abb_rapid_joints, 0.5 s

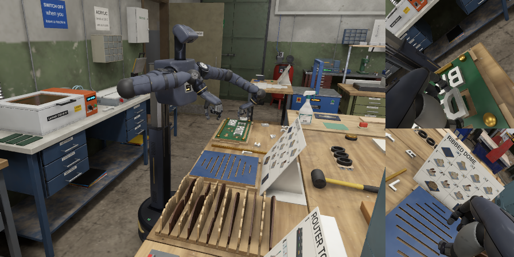R joints 82 86 -71 134 77 -67 34, 425 -290 272, 0 0 -100, 96 29 0, 19, tips 15 23 125, 15 71 125, 6 44 74, -10 40 66, -21 39 59. L joints 54 75 -73 89 102 -103 -148, 339 466 68, -2 -1 -100, 94 34 -2, 34, tips 15 -13 124, 15 -79 125, 6 -45 63, -10 -42 56, -22 -42 51. Torso joints 780. Base. Camera 961 -1477 653, -46 83 -32, 87 49 2
T_ROB_R: MoveAbsJ [81.7,86.0,-71.1,134.3,76.8,-66.5,34.4], vmax, fine, tool0;
T_ROB_R: g_MoveTo 19.4;
T_ROB_R: Set_thumb [14.5,22.9,124.6];
T_ROB_R: Set_index [15.0,70.9,125.3];
T_ROB_R: Set_middle [6.4,43.7,73.9];
T_ROB_R: Set_ring [-10.0,40.3,65.8];
T_ROB_R: Set_little [-21.3,39.1,59.4];
T_ROB_L: MoveAbsJ [53.7,75.1,-73.4,88.7,101.7,-103.5,-147.7], vmax, fine, tool0;
T_ROB_L: g_MoveTo 34.3;
T_ROB_L: Set_thumb [15.3,-12.9,124.0];
T_ROB_L: Set_index [15.3,-79.4,125.2];
T_ROB_L: Set_middle [6.4,-45.0,62.7];
T_ROB_L: Set_ring [-10.1,-42.5,56.0];
T_ROB_L: Set_little [-22.0,-42.2,50.8];
Set_torso [780.3];
Set_base [0.0,0.0,0.0];

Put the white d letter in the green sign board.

T_ROB_R: MoveAbsJ [81.7,86.0,-71.1,134.4,76.8,-66.5,34.4], vmax, fine, tool0;
T_ROB_R: g_MoveTo 19.6;
T_ROB_R: Set_thumb [14.7,22.3,123.8];
T_ROB_R: Set_index [14.8,70.5,125.2];
T_ROB_R: Set_middle [6.3,44.0,73.6];
T_ROB_R: Set_ring [-10.2,40.0,65.6];
T_ROB_R: Set_little [-20.8,39.2,59.1];
T_ROB_L: MoveAbsJ [52.5,75.1,-74.5,89.7,98.0,-103.4,-152.6], vmax, fine, tool0;
T_ROB_L: g_MoveTo 19.2;
T_ROB_L: Set_thumb [15.9,-22.0,123.2];
T_ROB_L: Set_index [16.0,-70.5,124.4];
T_ROB_L: Set_middle [6.4,-45.0,62.6];
T_ROB_L: Set_ring [-10.6,-42.0,56.7];
T_ROB_L: Set_little [-21.6,-42.2,50.7];
